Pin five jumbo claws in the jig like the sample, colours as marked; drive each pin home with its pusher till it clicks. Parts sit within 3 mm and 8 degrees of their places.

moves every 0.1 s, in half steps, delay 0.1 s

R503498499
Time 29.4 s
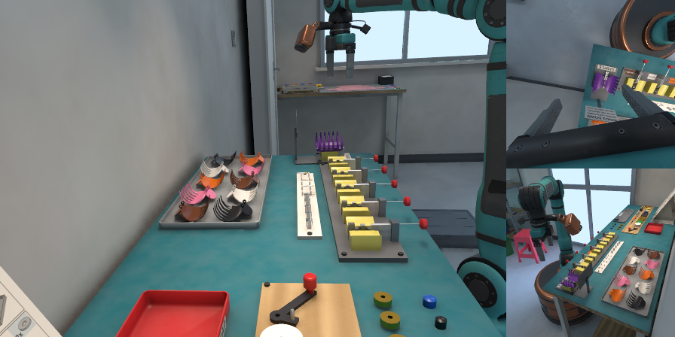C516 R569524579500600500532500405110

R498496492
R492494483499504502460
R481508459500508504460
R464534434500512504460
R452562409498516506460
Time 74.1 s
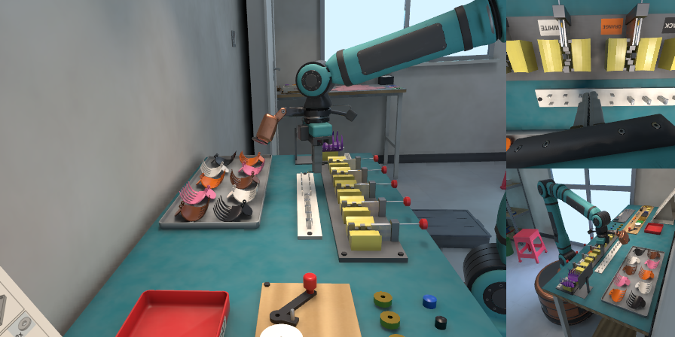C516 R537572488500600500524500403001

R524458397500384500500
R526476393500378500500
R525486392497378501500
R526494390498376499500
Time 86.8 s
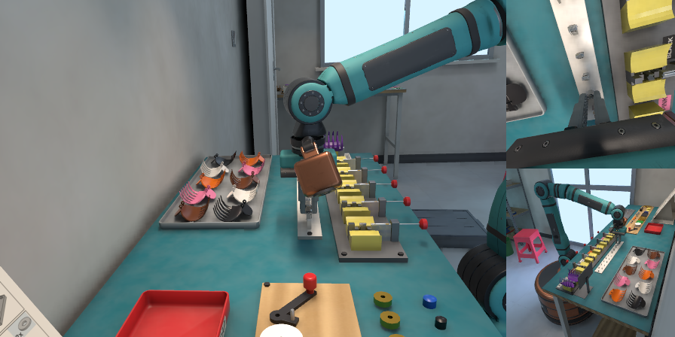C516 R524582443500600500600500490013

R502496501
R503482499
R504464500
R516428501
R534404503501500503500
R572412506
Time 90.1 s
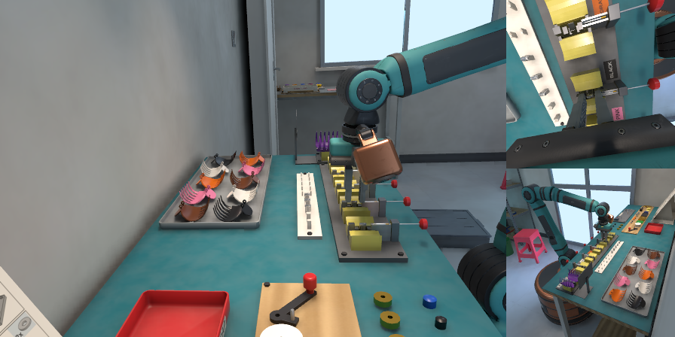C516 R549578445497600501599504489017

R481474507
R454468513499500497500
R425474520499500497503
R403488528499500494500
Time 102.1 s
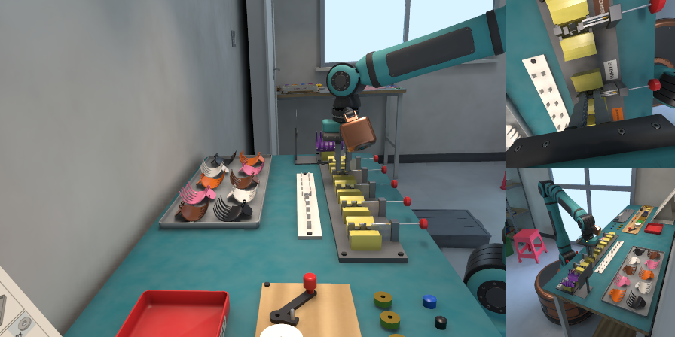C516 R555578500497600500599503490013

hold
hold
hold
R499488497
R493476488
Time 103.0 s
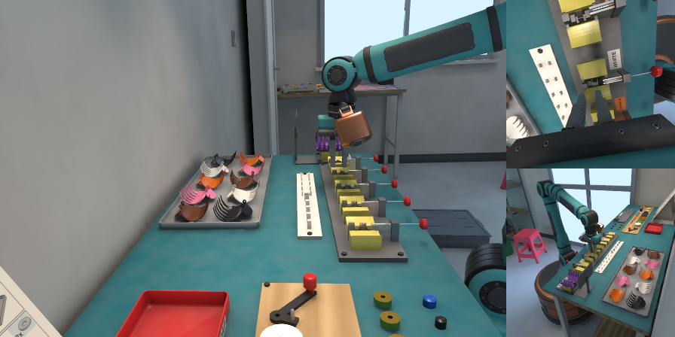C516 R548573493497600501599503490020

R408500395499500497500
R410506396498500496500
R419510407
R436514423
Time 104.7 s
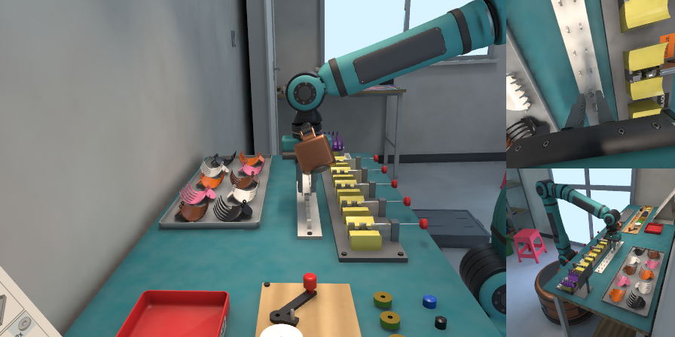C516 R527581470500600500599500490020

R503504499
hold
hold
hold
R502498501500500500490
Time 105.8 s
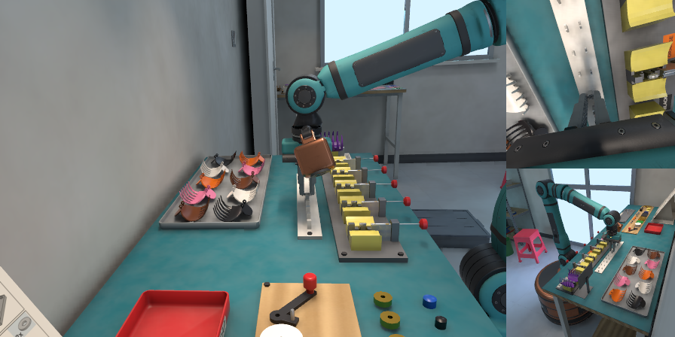C516 R527582470500600500599500490013

R516448527
R530434553
R547436585
R560446610
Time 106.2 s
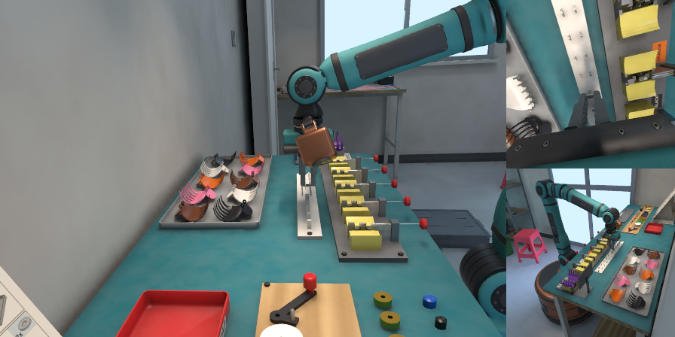C516 R529574475500600500599500490013

R568466627502500501500
R572480635
R574490639502500504500
R576494640
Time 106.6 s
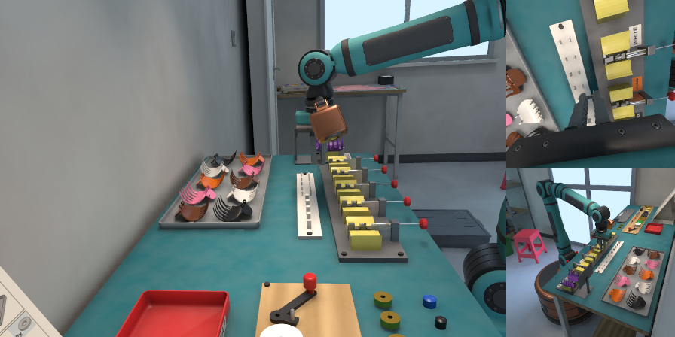C516 R540569494499600499599501490013

R574498639
R572500632
R563506617
R554510597
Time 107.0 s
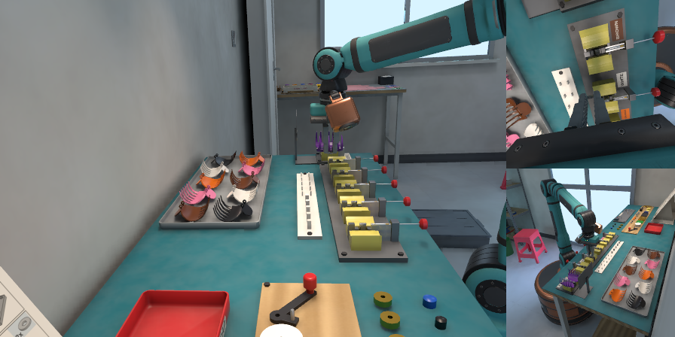C516 R551568515497600499599503490013

R538514570502500501500
R526516545
R514512523
hold
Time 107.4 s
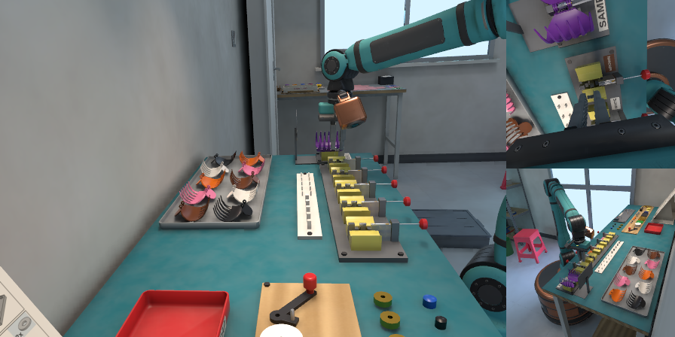C516 R557571526497600500599503490013

hold
hold
R503512499
R503524499
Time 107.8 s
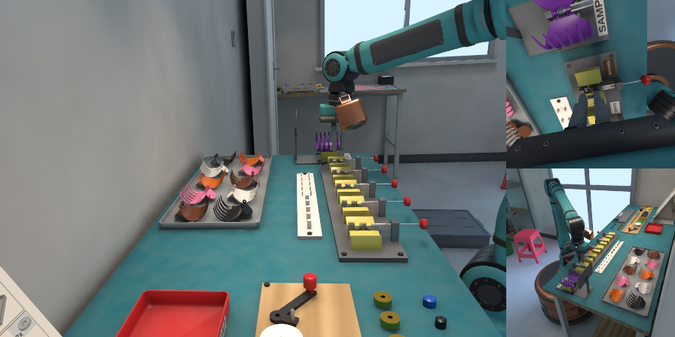C516 R557572527497600500599503490013

R503532499
R503532499
R503524499
hold
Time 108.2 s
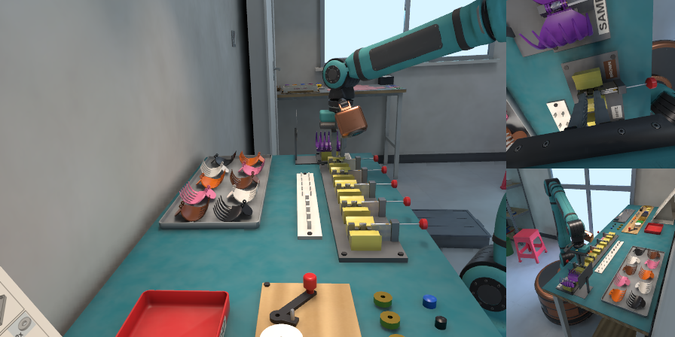C516 R557577527497600500599503490013

R502506501502502501500
hold
hold
R503498499500500500500
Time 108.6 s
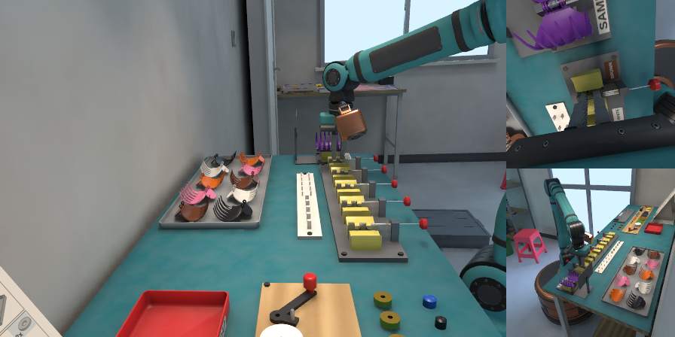C516 R557578527496600501599504489013

hold
hold
R503498499500500500510
R503498499500500500504
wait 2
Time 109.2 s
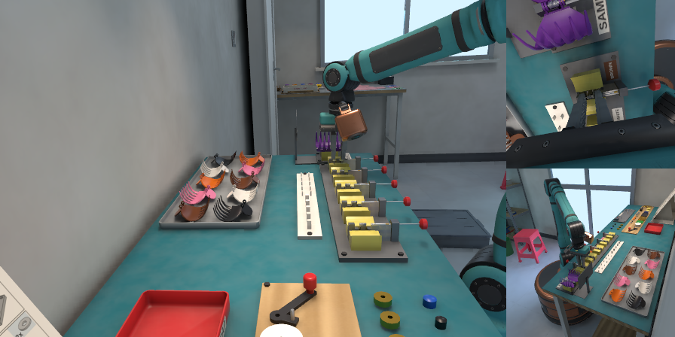C516 R557578527496600501599504490017

R501496498
R500484500
R493470503
R472446513499500497500
R446432525500500496500
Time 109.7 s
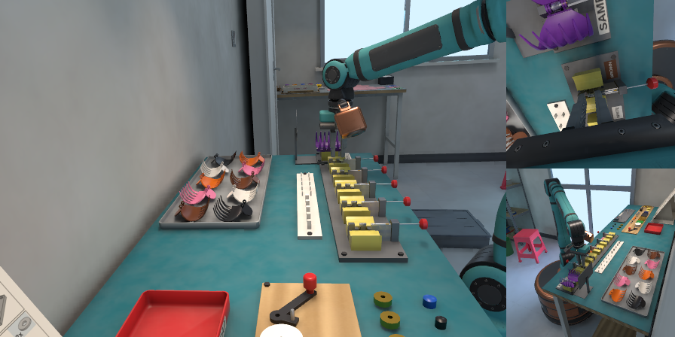C516 R556574528497600501599503489017

R410436539500500493500
R384454551501500491500
R367476559500500488500
R358494561500500488503
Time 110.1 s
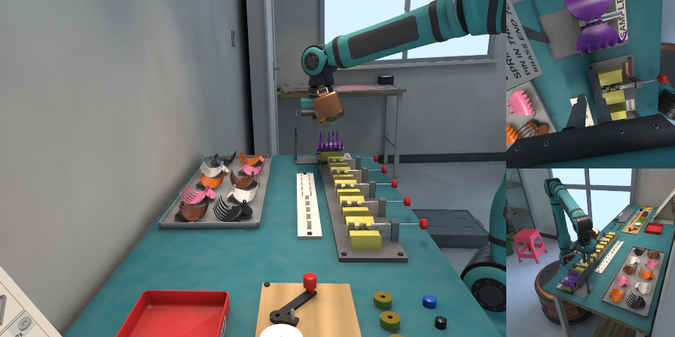C516 R540566535502600501599498489017

R356506564500498488500
R355512561501498491500
R355516561501500491500
R357518562501500491500
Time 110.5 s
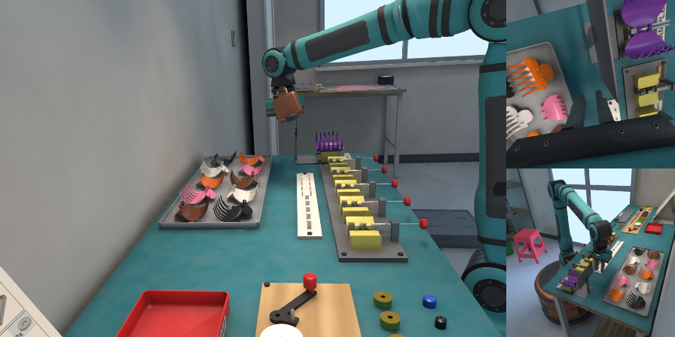C516 R517567545508600501599492490020

R358518561502500489500
R364520559502500489500
R381520551501500491500
R401522543502500494500
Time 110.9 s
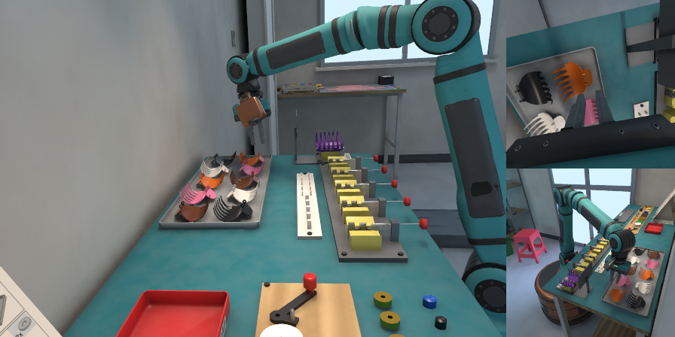C516 R495571555514599501598486489020

R431522529
R459520519501500498500
R481512507
R493506503
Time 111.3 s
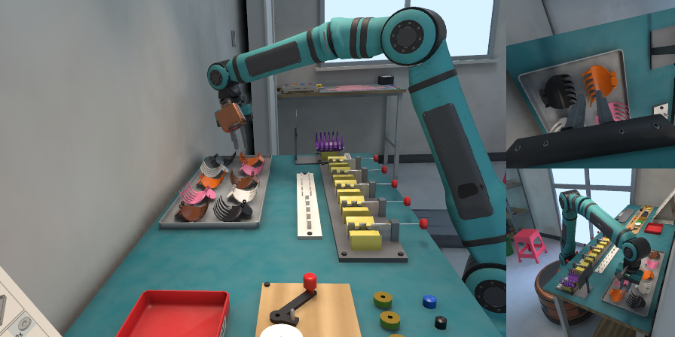C516 R486574559516599501598484489020

hold
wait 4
R504496498
R502494497
hold
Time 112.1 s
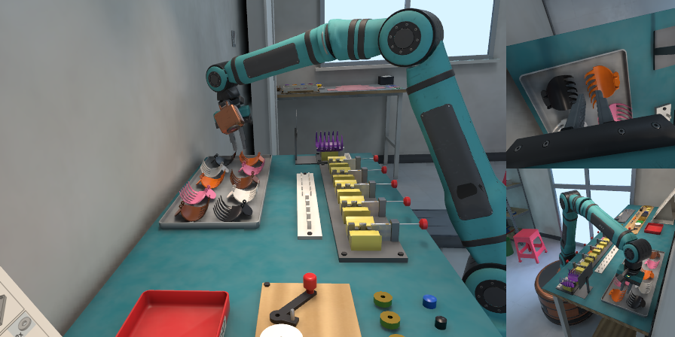C516 R485575559516599501598484489020

hold
hold
R506514499500498500500
R508530498
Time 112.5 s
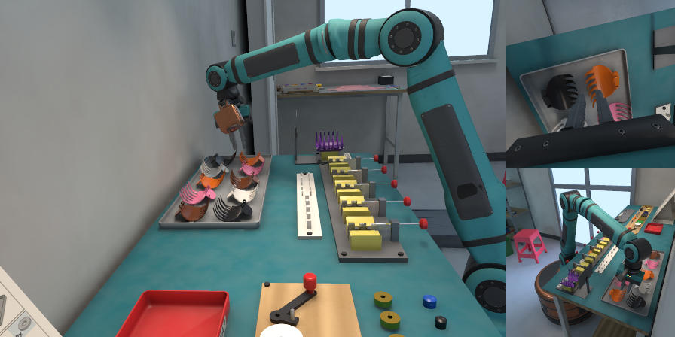C516 R485575559516599501598484490020

R510540499
R509538501
R507528500
R506516499
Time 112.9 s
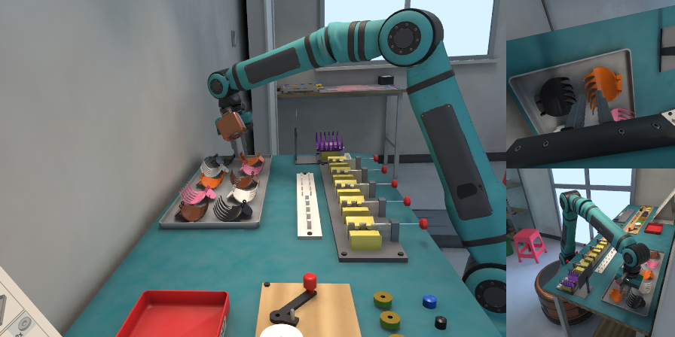C516 R486581559516599501598484490020

hold
hold
R503498499
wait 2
R503496499500500500480
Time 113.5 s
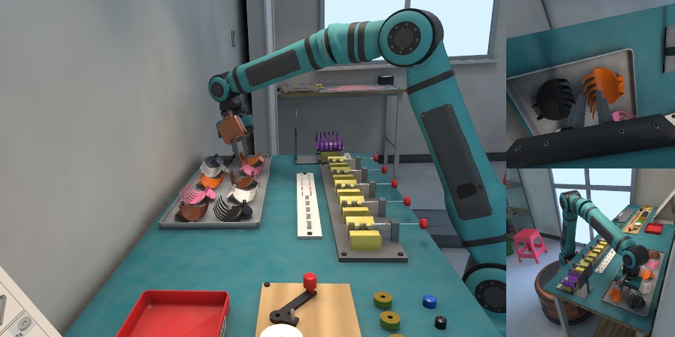C516 R486583559516599501598484490020

hold
hold
hold
R501492498
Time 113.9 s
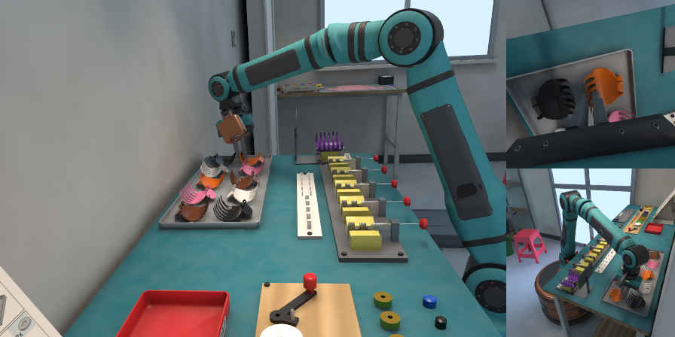C516 R487582559517599501598484490010

R504478498
R509450489501506503500
R522420476500514507500
R541396455501526510500
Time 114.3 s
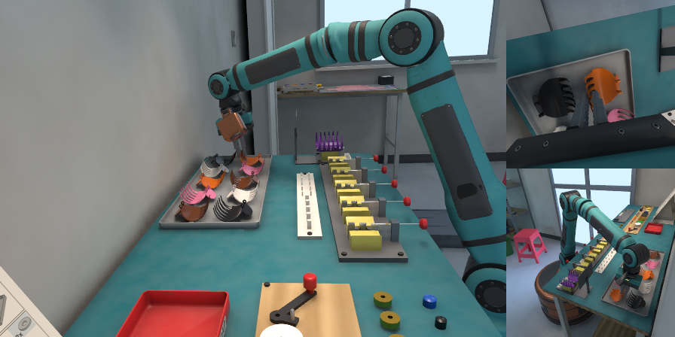C516 R487578559516599501598484489008

R563392432502540516500
R579406411504552519500
R592426398506560523500
R601446389508564524500
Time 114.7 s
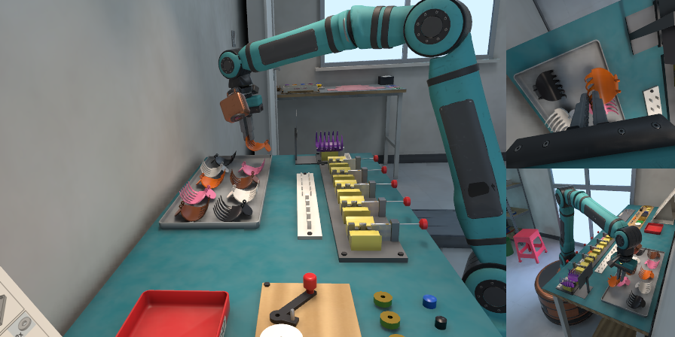C516 R496563548508600500594492467008

R604462384511568524500
R606476380514570523500
R606486380517570521500
R608492382519570519500
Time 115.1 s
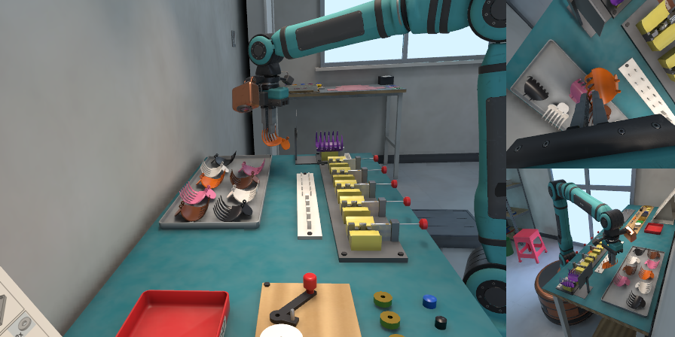C516 R512557530496600507576507435008

R608494382520570518500
R608496382522570517500
R608498382523570515500
R608498382525570514500
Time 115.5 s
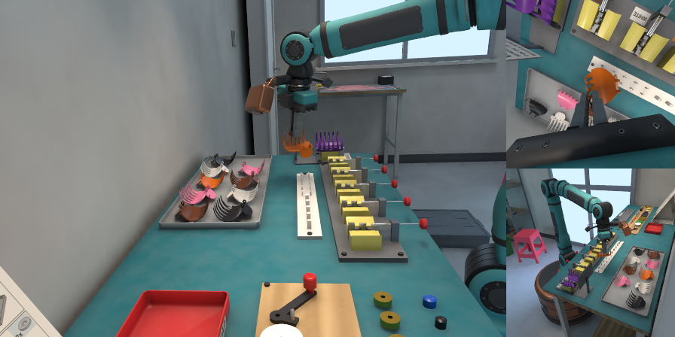C516 R529556511492597521544522413008

R607498383525570509500
R598500392522566507500
R586506408521558504500
R567510429515544503500
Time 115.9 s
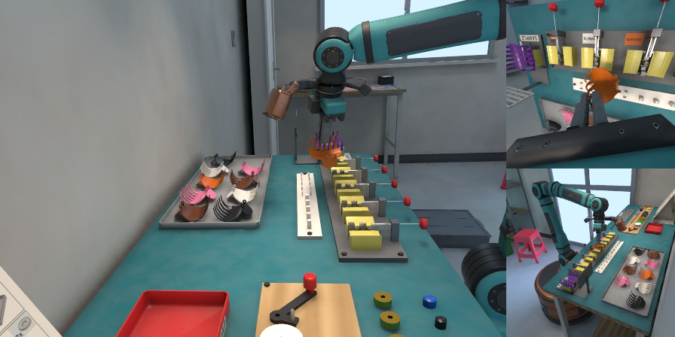C516 R545556492498593536509536407008

R546516451512530500500
R527514472506518499500
R513510487
hold
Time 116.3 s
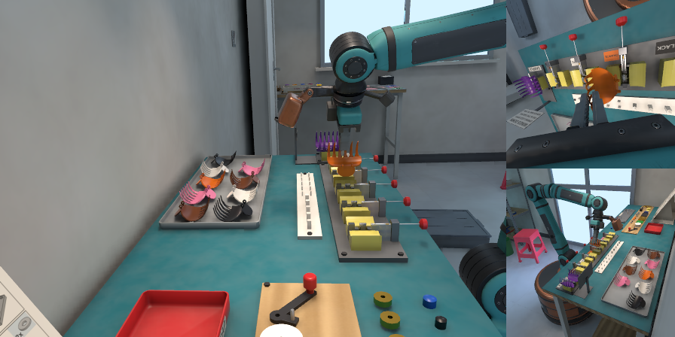C516 R552559484504591542493542410008

hold
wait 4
R501500503
hold
hold
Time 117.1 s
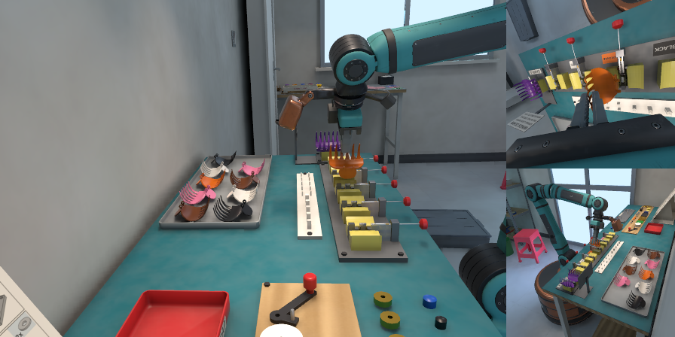C516 R552559484505591542492542410008

hold
R501506498502500501500
R502516497
R502530494
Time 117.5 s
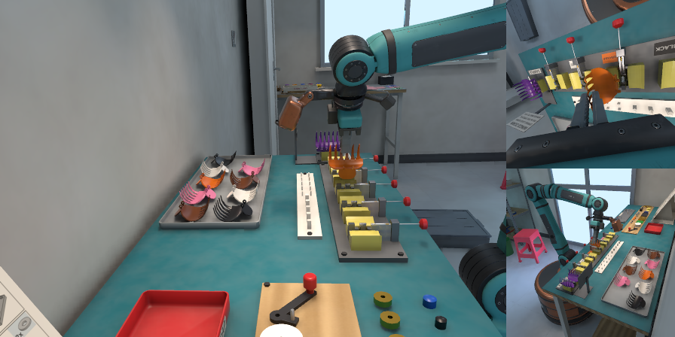C516 R552560484505590542492543410008

R502540494
R500542496
R501540498
R503530499
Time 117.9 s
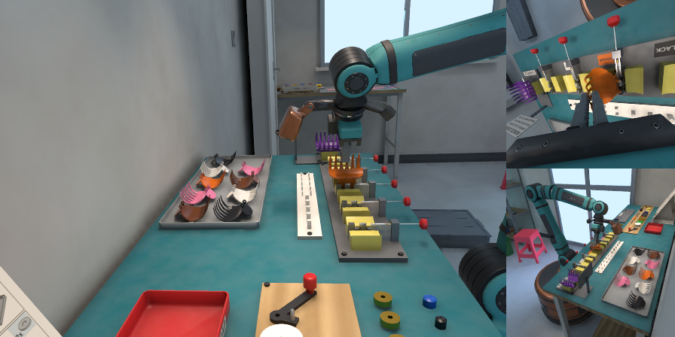C516 R552567483505590543492543410008

R503518499
hold
hold
R502500501
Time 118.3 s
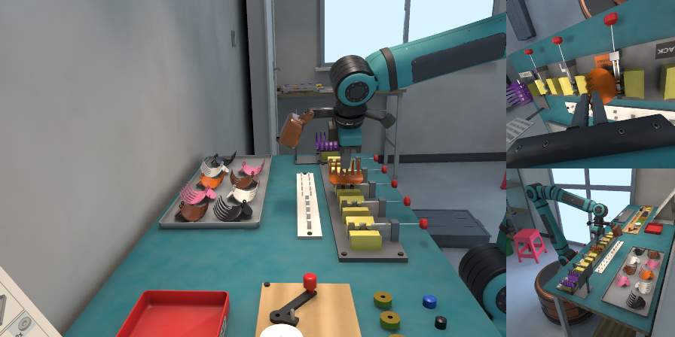C516 R552569483505590543492543410008

hold
hold
R502498501500500500510
R502498501500500500507
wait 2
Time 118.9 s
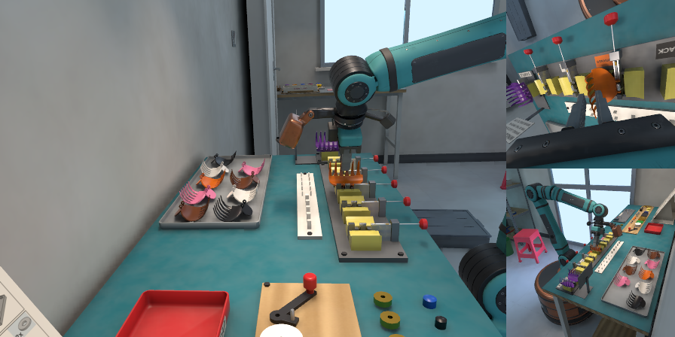C516 R552569483505590543492543410015

R501492498
R502478494
R497454493500502500500
R492426495499506502500
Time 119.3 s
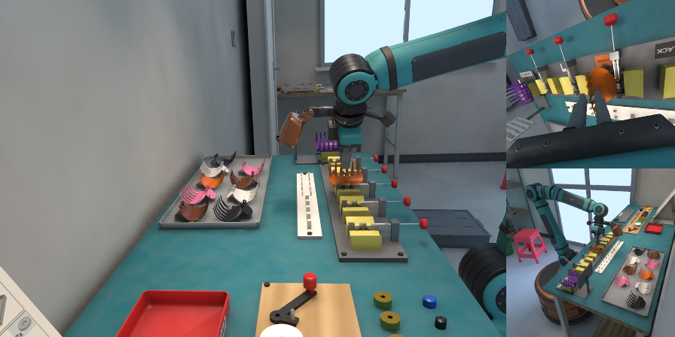C516 R552567482505590543492543410015

R467422507494520501500
R431442522488544504500
R396476535482564505500
R376502544480576509500
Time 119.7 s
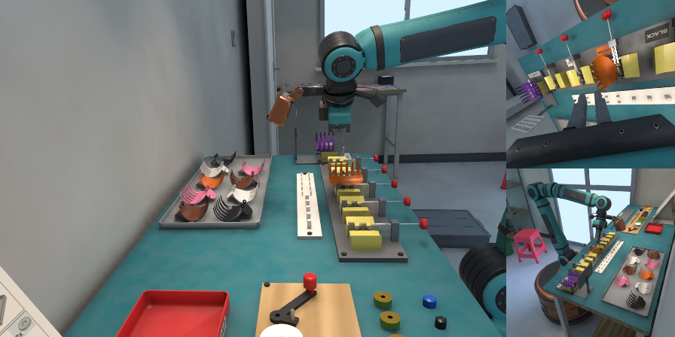C516 R544557485510593536474538411015

R370518547481580511504
R370526547481580514500
R370530547482580517500
R370532547484578518500
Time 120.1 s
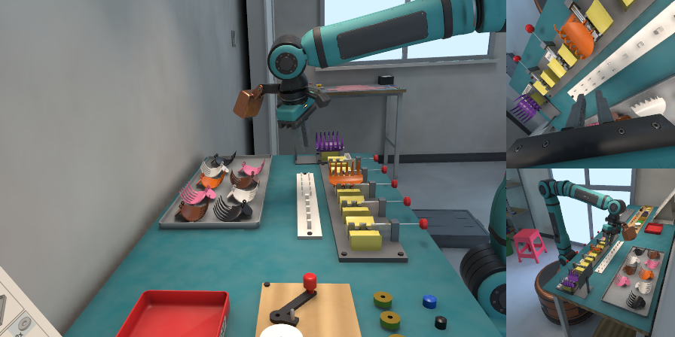C516 R522561492516597520436526428019

R370534547487578520500
R370534547489578521500
R374532544493578522500
R376532544495576523500
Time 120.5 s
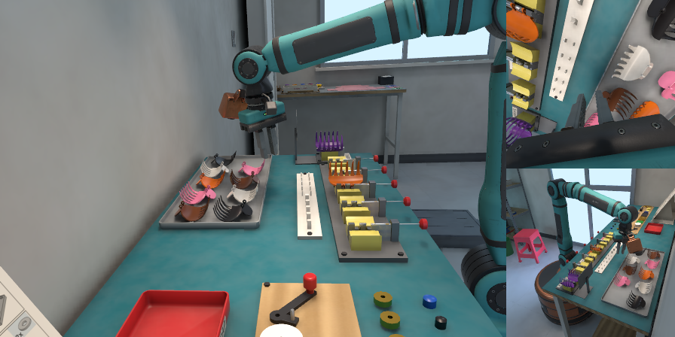C516 R501566500511599507409513461019

R387532539496570521500
R402532534500560519500
R426530526500546514500
R453526517501530510500
